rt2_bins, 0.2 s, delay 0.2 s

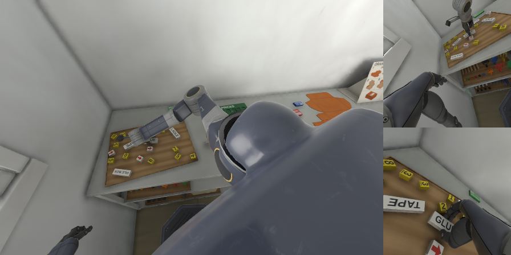R 560 -186 35, 0 0 -100, 76 -65 0, 24, tips 16 30 123, 23 69 125, 6 69 124, -10 40 62, -21 39 56. L 280 211 153, 0 0 -100, -94 33 0, 96, tips 15 12 123, 21 -106 124, 4 -106 125, -13 -107 122, -28 -104 102. Base. Head -47 52. Camera 84 -55 706, 42 -45 -79, -73 -69 0

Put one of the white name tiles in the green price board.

0 112 105 138 128 128 129 232 127 123 131 129 131 130 128 131 129 128 128 127 127 128 127 128 128 128 128 128 128 0 128 128 128 128 128 128 128 128 128 128 128 128 128 128 128 128 128 128 128 128
